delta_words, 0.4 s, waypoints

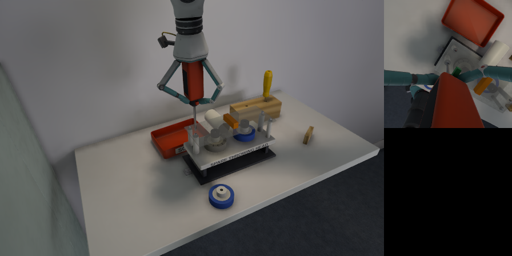R -8 361 596, 2 100 1, 89 -2 46, 25, tips 0 -19 165, 16 11 166, -15 10 166. Base. Camera 586, -3 58 81, 100 4 0

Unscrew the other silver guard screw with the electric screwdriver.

R down 3 tipaway 0 close 15t500523485i472483480m527483481 B500500500
